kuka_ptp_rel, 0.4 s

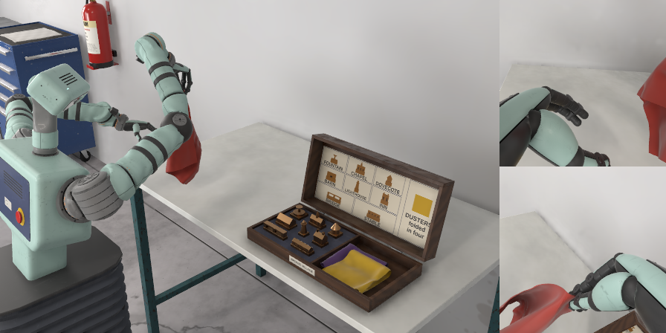R joints 114 17 -35 68 102 -146 114, 555 58 391, 10 0 -100, 100 0 10, 0, tips 12 37 105, 19 42 106, 3 41 106. L joints 58 95 -56 109 147 -24 21, 533 262 162, 2 -83 -56, -100 -2 0, 50, tips 13 -8 105, 18 -70 106, 3 -71 106. Torso joints 201. Base. Camera -414 -1411 953, 58 69 -43, 76 -66 -3

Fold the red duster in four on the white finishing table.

R: PTP_REL {A1 -0.03, A2 -0.02, A3 0.03, A4 -0.05, A5 -0.09, A6 0.06, A7 -0.10}
R: GRIP(0.1)
L: PTP_REL {A1 10.06, A2 3.50, A3 -14.09, A4 9.17, A5 -15.43, A6 17.42, A7 12.71}
L: GRIP(47.7)
L: SET_index({index_x 0.0, index_y 1.2, index_z 0.0})
L: SET_middle({middle_x 0.0, middle_y 1.2, middle_z 0.0})
